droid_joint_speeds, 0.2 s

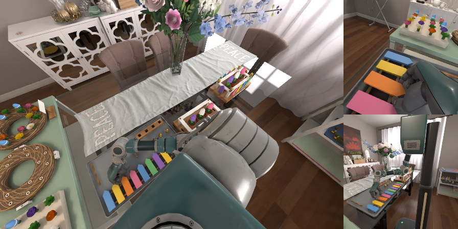R joints 12 9 -47 86 56 -73 -36, 293 136 21, -42 5 -90, 13 99 0, 19, tips 15 22 125, 15 69 126, 6 43 74, -10 40 66, -21 39 60. Torso joints 811. Base. Head -46 60. Camera 98 -50 755, 34 -36 -87, -72 -69 0

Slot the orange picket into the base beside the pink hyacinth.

[0.00, 0.00, 0.01, 0.01, 0.03, -0.02, 0.00, 0.82, 0.000, 0.000, 0.000, 0.000, 0.000, 0.000, 0.000, 0.000, 0.000, 0.004, -0.001, -0.005, -0.001, 0.005, -0.005, 0.000, 0.000, 0.000, 0.00, 0.00, 0.00]
